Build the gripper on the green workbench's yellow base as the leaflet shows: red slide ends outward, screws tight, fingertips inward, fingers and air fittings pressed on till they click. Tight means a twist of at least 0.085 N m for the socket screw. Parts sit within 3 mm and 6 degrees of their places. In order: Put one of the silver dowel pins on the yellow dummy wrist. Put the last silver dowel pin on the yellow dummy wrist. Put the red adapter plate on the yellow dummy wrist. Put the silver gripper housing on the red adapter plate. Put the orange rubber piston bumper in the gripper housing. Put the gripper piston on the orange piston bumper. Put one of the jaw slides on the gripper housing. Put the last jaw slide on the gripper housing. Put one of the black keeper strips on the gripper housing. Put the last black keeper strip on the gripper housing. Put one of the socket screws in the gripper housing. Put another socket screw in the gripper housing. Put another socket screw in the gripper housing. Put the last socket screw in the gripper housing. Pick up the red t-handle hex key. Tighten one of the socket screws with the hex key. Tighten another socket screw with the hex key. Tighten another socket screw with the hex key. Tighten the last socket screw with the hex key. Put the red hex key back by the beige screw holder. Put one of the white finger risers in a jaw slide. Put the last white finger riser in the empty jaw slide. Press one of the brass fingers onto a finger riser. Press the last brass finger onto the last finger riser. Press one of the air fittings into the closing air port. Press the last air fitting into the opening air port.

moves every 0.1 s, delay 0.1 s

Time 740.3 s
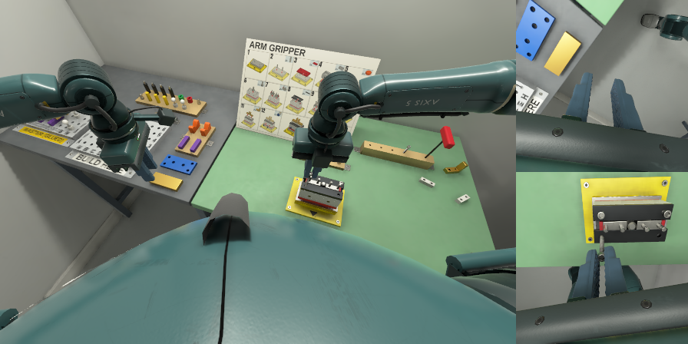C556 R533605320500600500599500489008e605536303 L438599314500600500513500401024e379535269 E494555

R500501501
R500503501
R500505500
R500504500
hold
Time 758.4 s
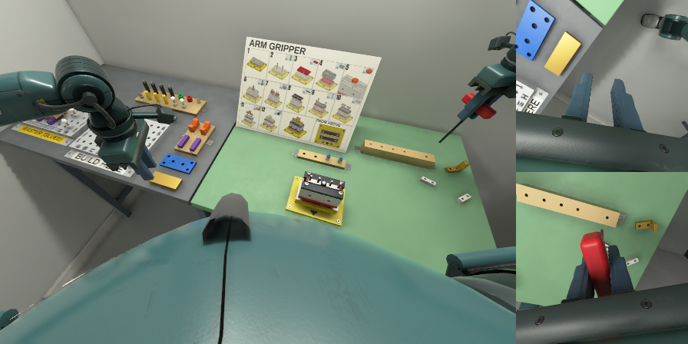C556 R637589355500600501598500518017e625534280 L438598314500600500513500401024e379536269 E494555

R451491481499457500500
R449498479499458501500
R449501478499458501500
R449501479499457501500e502499493
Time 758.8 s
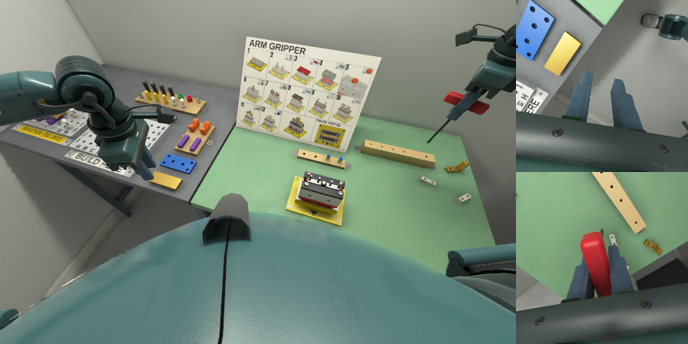C556 R616581346501600501564499577017e629534273 L438598314500600500513500401024e379536269 E494555

R448501479499457501500e501497497
R448501479499457501500e499497502
R449502479499458501500
R449504479499458501500
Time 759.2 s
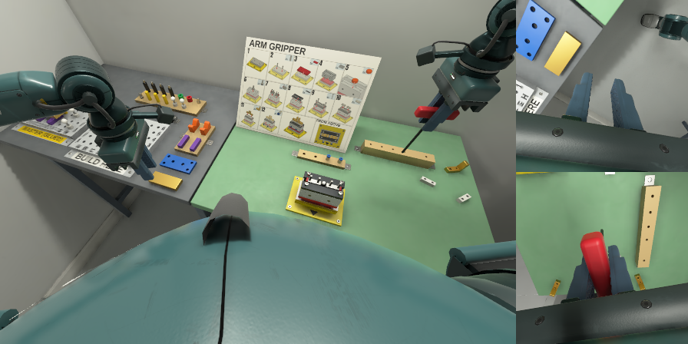C556 R595582337501600501506499600017e629533271 L438598314500600500513500401024e379536269 E494555

R449505479499458501500
R449505479499457501500
R450506480499458501500
R454507481499462500500
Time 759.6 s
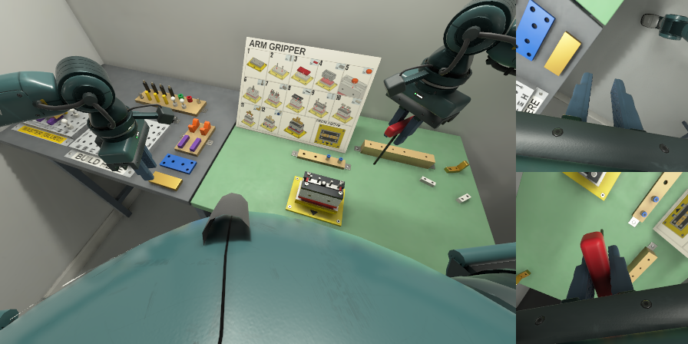C556 R574583328500600501447500585017e627533276 L438598314500600500513500401024e379536269 E494555

R461508484499468500500e489497520
R474511490500479501500
R487513495500490501500
R496510498
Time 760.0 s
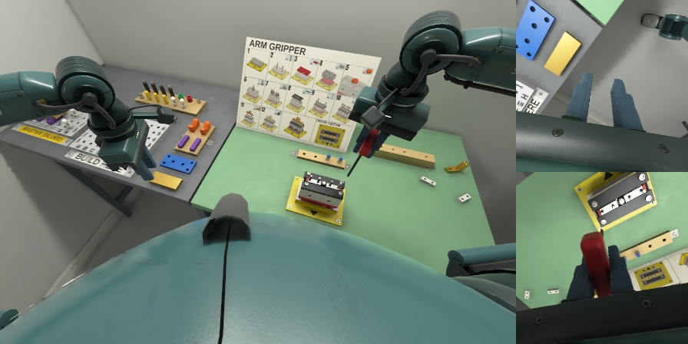C556 R559586322501600500416501554017e622533284 L438598314500600500513500401024e379536269 E494555

R499503499
hold
hold
hold
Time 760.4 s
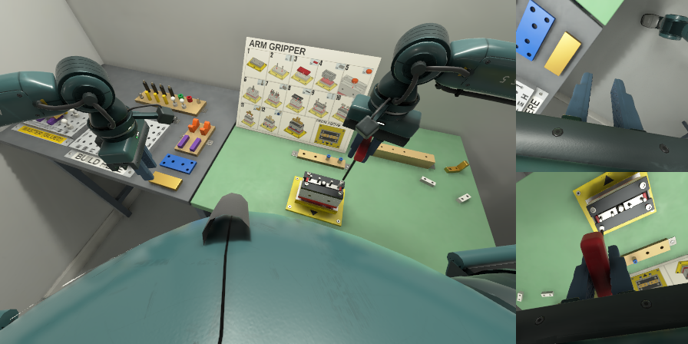C556 R557589321500600500413500550017e622534285 L438598314500600500513500401024e379536269 E494555

hold
hold
R501500501
hold
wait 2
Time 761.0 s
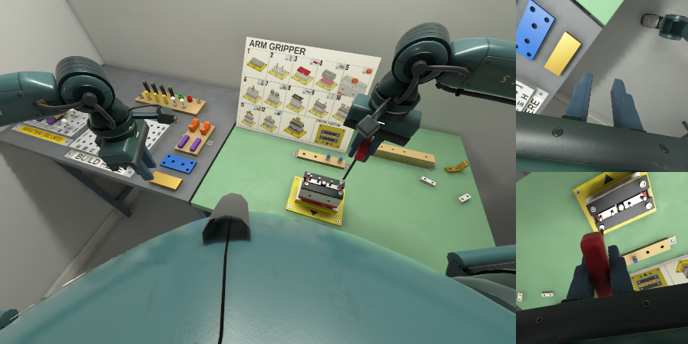C556 R557589321500600500413500550017e622534285 L438598314500600500513500401024e379536269 E494555

R499502499500497500500
R499505499500494500500
R500505499
R500504500
R500505500
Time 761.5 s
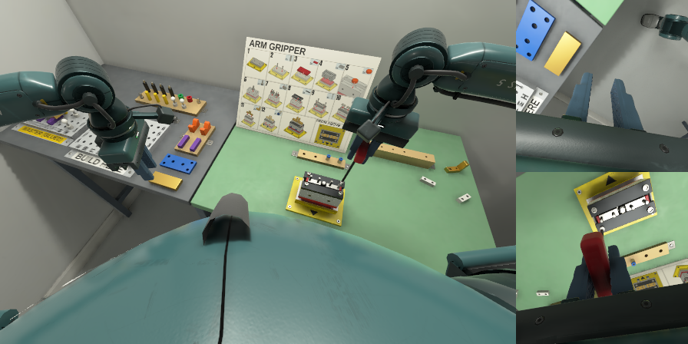C556 R557591321500600500411500545017e622534285 L438598314500600500513500401024e379536269 E494555

R500507500500504501500
R500505500501523500500
R500503500500544500500
R500503501500555500500
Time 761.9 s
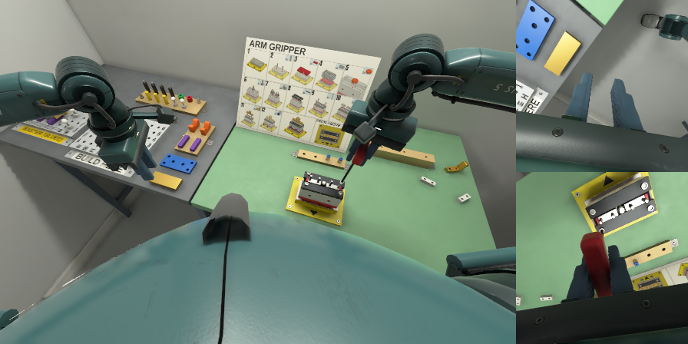C556 R557592321499600500418499557017e622535285 L438598314500600500513500401024e379536269 E494555

R500503501500558500500e499499499
R500503500500558500500
R500503500500558500500
R500503500500558500500
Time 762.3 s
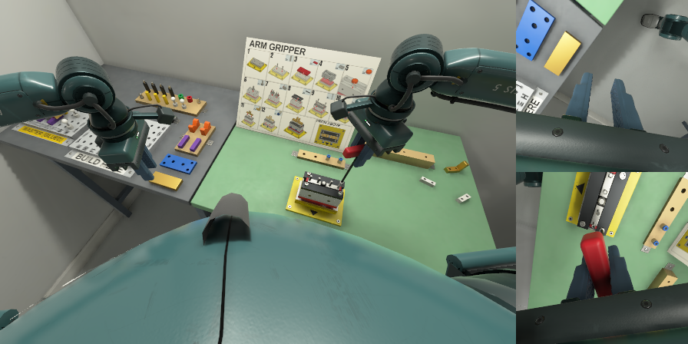C556 R557593321500600500484500599017e622535285 L438598314500600500513500401024e379536269 E494555

R500503500500558500500
R500503500500558500500e500499500 Le500500501
R500503500500558500500
R500503500500559500500
